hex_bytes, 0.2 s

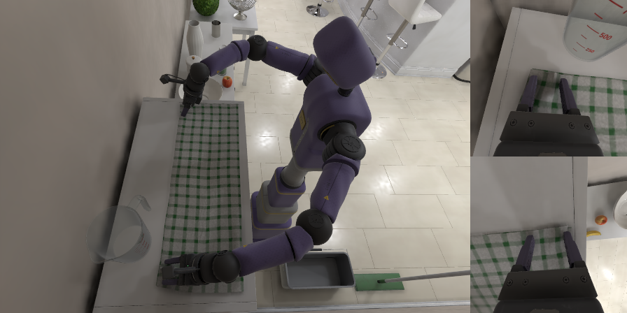R -134 690 623, -36 93 -1, -2 0 100, 48. L -113 690 60, -81 59 -2, -2 0 100, 37. Camera 2027, 7 85 52, 100 -8 0

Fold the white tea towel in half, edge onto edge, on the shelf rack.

7FB8017F97FD7F97FE6C68048007FD800800800891
